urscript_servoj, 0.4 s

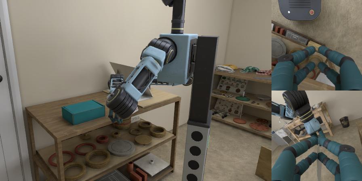R joints -14 34 -23 121 102 -55 39, 308 -2 199, 3 99 -15, 88 -10 -47, 0, tips 19 -4 130, 19 9 130, -19 8 131, -19 -5 131. L joints 18 51 -52 132 45 -96 -27, 303 175 92, 0 0 -100, 0 100 0, 4, tips 19 10 131, 19 -10 131, -19 -10 131, -19 10 131. Torso joints 766. Base. Camera -175 1085 565, 36 -89 -28, -92 -39 2
servoj([-0.2365, 0.6020, -0.3942, 2.1192, 1.7776, -0.9558, 0.6721]) # right
rq_move(255) # right
set_thumb([0.019, -0.004, 0.130]) # right
set_index([0.019, 0.009, 0.130]) # right
set_middle([-0.019, 0.008, 0.131]) # right
set_ring([-0.019, -0.005, 0.131]) # right
servoj([0.3109, 0.8986, -0.8990, 2.3018, 0.7826, -1.6739, -0.4755]) # left
rq_move(246) # left
set_thumb([0.019, 0.010, 0.131]) # left
set_index([0.019, -0.010, 0.131]) # left
set_middle([-0.019, -0.010, 0.131]) # left
set_ring([-0.019, 0.010, 0.131]) # left
set_torso([0.766])
set_base([0.000, 0.000, 0.0000])

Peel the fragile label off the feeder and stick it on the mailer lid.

servoj([-0.2364, 0.6018, -0.3938, 2.1186, 1.7786, -0.9564, 0.6714]) # right
set_thumb([0.019, -0.002, 0.129]) # right
set_index([0.019, 0.005, 0.129]) # right
set_middle([-0.019, 0.003, 0.129]) # right
set_ring([-0.019, 0.000, 0.129]) # right
servoj([0.3114, 0.8975, -0.8993, 2.3013, 0.7824, -1.6745, -0.4754]) # left
rq_move(245) # left
set_base([0.019, 0.018, -0.0273])
